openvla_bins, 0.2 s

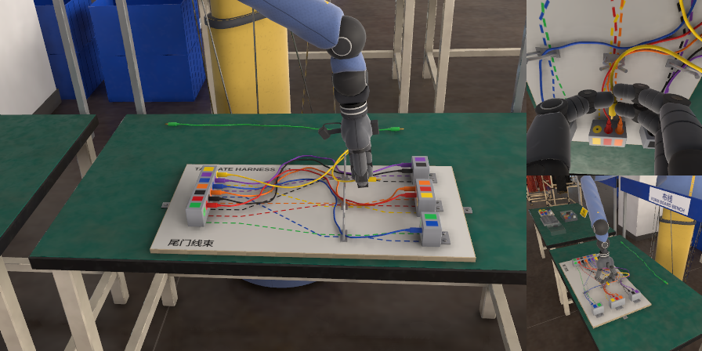R 238 11 1479, 19 84 51, 10 -53 84, 0, tips 0 -12 160, 15 7 159, -15 12 161. Base. Camera 882, -6 -85 -52

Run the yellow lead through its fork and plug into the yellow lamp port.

131 141 136 126 139 110 0 128 130 126 128 125 126 128 126 126 128 128 128
